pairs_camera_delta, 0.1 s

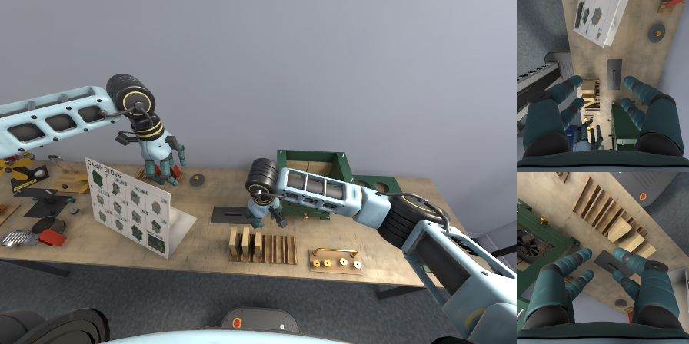R 18 140 594, 4 58 82, -82 49 -31, 27, tips 18 -22 131, 19 22 131, -19 22 131, -19 -22 131. L -244 -3 524, 0 64 77, 6 -76 64, 55, tips 18 36 131, 19 -35 131, -19 -36 131, -19 36 131. Base. Camera 787, 0 -64 -77

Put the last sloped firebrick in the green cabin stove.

R: position x=-20 y=+27 z=+4 rotation rx=-2.1 ry=+12.3 rz=+17.7 grip=-1 index index_x=+0 index_y=+0 index_z=+0 middle middle_x=+0 middle_y=+0 middle_z=+0 ring ring_x=+0 ring_y=+0 ring_z=+0 | L: position x=+0 y=+0 z=+0 rotation rx=+0.1 ry=+0.0 rz=+0.0 grip=-1 thumb thumb_x=+0 thumb_y=+0 thumb_z=+0 index index_x=+0 index_y=+0 index_z=+0 middle middle_x=+0 middle_y=+0 middle_z=+0 ring ring_x=+0 ring_y=+0 ring_z=+0 | base forward=+0 left=+0 turn_left=+0.0
